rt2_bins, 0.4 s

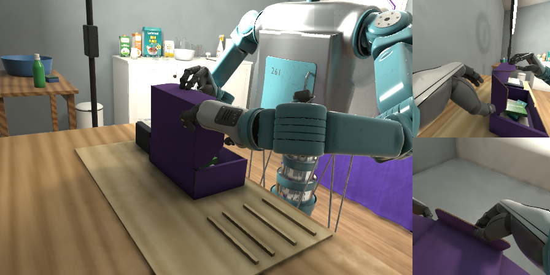R 487 -18 236, 89 43 -18, 20 0 98, 0, tips 15 41 124, 22 52 126, 5 53 125. L 543 176 193, -35 -71 -61, -67 65 -36, 61, tips 15 -9 124, 21 -85 125, 4 -85 125. Base. Camera 879 631 383, -55 -77 -34, -83 56 8

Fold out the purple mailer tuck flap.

0 130 128 141 129 165 129 255 128 128 128 128 128 128 128 128 128 128 128 128 128 128 128 93 128 128 128 128 128 128 128 128 128 128 128 128
